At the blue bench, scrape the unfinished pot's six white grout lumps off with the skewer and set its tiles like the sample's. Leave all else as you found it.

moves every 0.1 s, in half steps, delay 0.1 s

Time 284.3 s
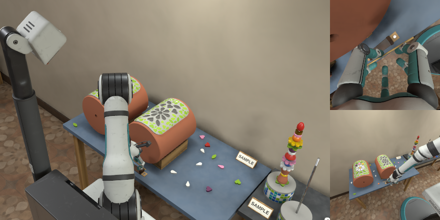C537 R478806555523595522432532434049t500482641i537501644m523533647r476533646l463501644e471660487

R474388535516536492500
R478386536518538493500
R485388541519540495500
R496392548520542496500
R516402557523546496500
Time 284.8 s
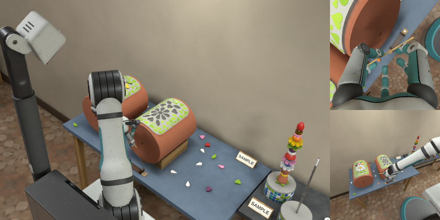C537 R472776565538589526417545467049t500482641i537501644m523533647r476533646l463501644e467652475

R535416564524548498500
R552436571527548498500
R566450575527546498500
R576460575526544497500
R581468575526542497500
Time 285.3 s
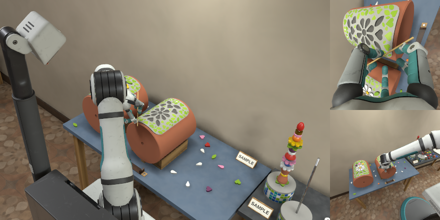C537 R483755583551582526414549515049t500482641i537501644m523533647r476533646l463501644e468654479

R584476573529540497500
R586480572529538497500
R587482570530538496500
R589484569533536496500
R589484566534532497500
